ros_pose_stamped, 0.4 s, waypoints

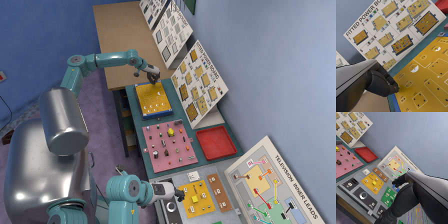R 404 -253 1119, 0 0 -100, 100 0 0, 96, tips 15 -12 123, 21 106 124, 4 106 125. L 569 519 906, 4 0 -100, -100 0 -4, 0, tips 13 -39 125, 18 -48 124, 6 -44 71. Base. Camera 318 -536 1916, 20 61 -76, 96 -28 3
right_pose: {position: {x: 0.4039, y: -0.2525, z: 1.1193}, orientation: {x: -0.707, y: -0.707, z: 0.000, w: 0.000}}
right_gripper: {position: 0.0960}
right_thumb: {thumb_x: 0.0150, thumb_y: -0.0120, thumb_z: 0.1231}
right_index: {index_x: 0.0212, index_y: 0.1056, index_z: 0.1243}
right_middle: {middle_x: 0.0040, middle_y: 0.1063, middle_z: 0.1253}
left_pose: {position: {x: 0.5686, y: 0.5195, z: 0.9058}, orientation: {x: -0.707, y: 0.707, z: -0.017, w: 0.015}}
left_gripper: {position: 0.0000}
left_thumb: {thumb_x: 0.0130, thumb_y: -0.0386, thumb_z: 0.1248}
left_index: {index_x: 0.0175, index_y: -0.0476, index_z: 0.1245}
left_middle: {middle_x: 0.0063, middle_y: -0.0437, middle_z: 0.0707}
base: {forward: 0.0000, left: 0.0000, turn_left: 0.000}

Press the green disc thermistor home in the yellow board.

right_pose: {position: {x: 0.4036, y: -0.2522, z: 1.1196}, orientation: {x: -0.707, y: -0.707, z: 0.000, w: 0.000}}
left_pose: {position: {x: 0.5680, y: 0.5214, z: 0.9053}, orientation: {x: -0.708, y: 0.706, z: -0.017, w: 0.015}}
left_gripper: {position: 0.0047}
left_thumb: {thumb_x: 0.0150, thumb_y: -0.0336, thumb_z: 0.1248}
left_index: {index_x: 0.0145, index_y: -0.0638, index_z: 0.1257}
left_middle: {middle_x: 0.0063, middle_y: -0.0436, middle_z: 0.0747}
base: {forward: -0.0002, left: 0.0001, turn_left: 0.000}
